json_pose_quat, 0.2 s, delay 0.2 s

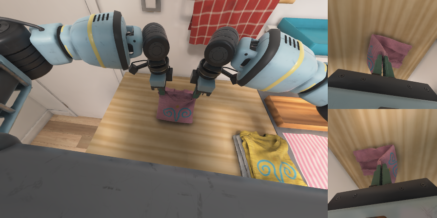R 510 -75 174, 12 8 -99, -99 1 -12, 3. L 512 64 171, 11 -7 -99, 99 1 11, 5. Base. Head 8 55. Camera 171 10 532, 57 8 -82, 14 -99 0
{"right": {"position": [0.510, -0.075, 0.174], "rotation": [0.072, -0.703, 0.707, -0.013], "gripper": 0.003}, "left": {"position": [0.512, 0.064, 0.171], "rotation": [0.062, 0.704, 0.708, 0.013], "gripper": 0.005}, "base": [0.000, 0.000, 0.000], "head": [0.139, 0.959]}

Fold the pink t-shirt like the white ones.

{"right": {"position": [0.573, -0.077, 0.163], "rotation": [0.074, -0.703, 0.707, -0.020], "gripper": 0.000}, "left": {"position": [0.571, 0.062, 0.160], "rotation": [0.065, 0.704, 0.707, 0.017], "gripper": 0.007}, "head": [0.139, 0.958]}
